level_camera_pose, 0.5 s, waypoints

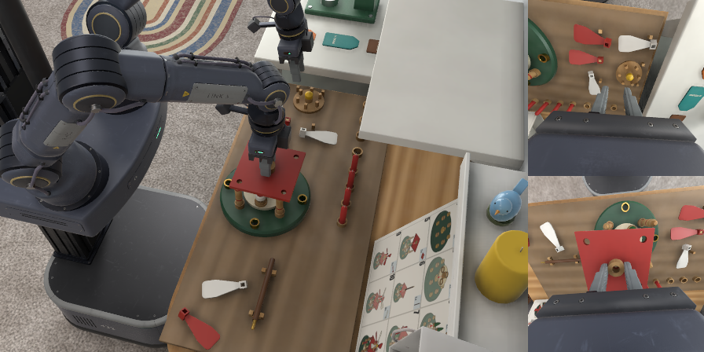R -16 913 697, 0 100 -1, 25 1 97, 29. L 59 950 1009, 14 99 -3, 25 0 97, 28. Base. Camera 1106, -2 81 59, 100 3 0
R496728424500600499525501597029 L515737502514599497525500597028 B500500500

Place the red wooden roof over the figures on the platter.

R494734434500600500525500597024 L515738502
